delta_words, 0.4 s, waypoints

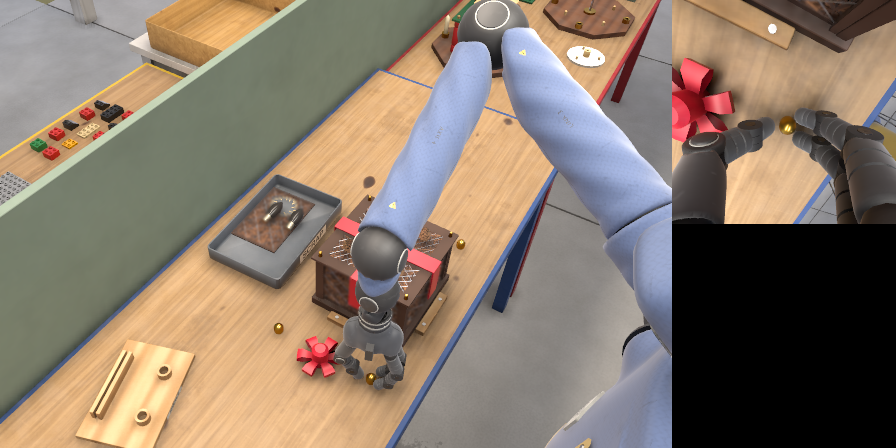R 92 1136 686, 1 100 -1, 98 -1 -21, 21, tips 0 -22 176, 15 22 178, -15 21 178. Base. Camera 1161, 2 72 70, 100 -2 0

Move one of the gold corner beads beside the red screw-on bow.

R right 1 close 14t500506500i500494500m500494500 B500501500
